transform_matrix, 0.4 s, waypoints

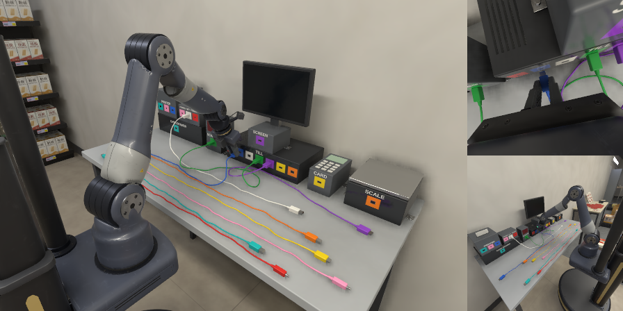R 591 84 56, 47 0 -89, 0 -100 0, 17. Base. Camera -187 -618 551, 67 60 -44, 67 -74 0
matrix: 0.885 0.002 0.465 0.591 0.000 -1.000 0.005 0.084 0.465 -0.004 -0.885 0.056; gripper: 0.017
base: 0.000 0.000 0.000

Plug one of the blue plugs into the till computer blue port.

matrix: 0.884 -0.007 0.467 0.608 -0.009 -1.000 0.002 0.085 0.466 -0.006 -0.885 0.057; gripper: 0.000
